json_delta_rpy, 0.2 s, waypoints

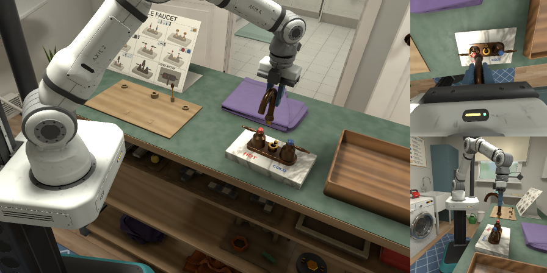R 605 271 220, 1 2 -100, 90 -43 0, 19. Base. Camera 461 -622 753, -5 79 -61, 99 10 6

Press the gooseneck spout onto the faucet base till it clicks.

{"arm": {"position": {"x": 25.1, "y": -16.0, "z": -35.1}, "rotation": {"roll": -0.5, "pitch": -0.2, "yaw": 0.0}, "grip": 0.00}, "base": {"forward": 0.2, "left": 0.1, "turn_left": 0.0}}
